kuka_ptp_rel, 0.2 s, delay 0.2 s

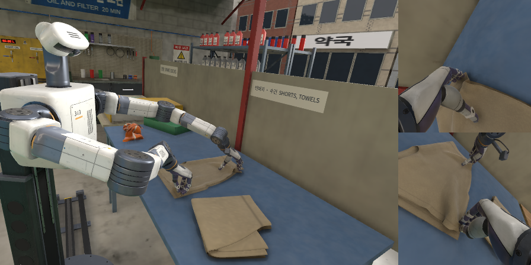R joints 81 17 -103 105 -138 62 -107, 497 71 35, 0 -1 -100, 86 51 -1, 0, tips 14 38 125, 21 51 126, 2 49 126, -13 47 122, -27 49 110. L joints 79 31 -96 52 -124 57 -133, 747 331 26, -10 19 -98, -97 -25 5, 96, tips 15 11 123, 21 -104 124, 4 -105 125, -13 -104 122, -28 -102 104. Torso joints 661. Base. Camera 550 -807 580, 1 95 -30, 100 2 8

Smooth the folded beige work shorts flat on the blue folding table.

R: GRIP(0.3)
L: PTP_REL {A1 -0.22, A2 0.04, A3 -0.06, A4 -0.05, A5 -0.10, A6 -0.25, A7 0.11}
